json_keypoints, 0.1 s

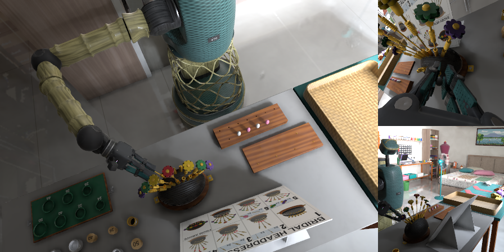R 726 -481 141, 60 55 -58, -1 -72 -69, 14. Base. Camera 1040 -317 1001, -44 4 -90, 35 93 -13
{"arm": {"points": [653.4, -546.5, 210.0, 726.0, -468.1, 152.6, 725.8, -493.0, 128.7]}, "base": [0.0, 0.0, 0.000]}

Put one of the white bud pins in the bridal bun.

{"arm": {"points": [654.6, -542.5, 206.7, 727.6, -469.8, 144.3, 727.4, -484.2, 130.4]}}
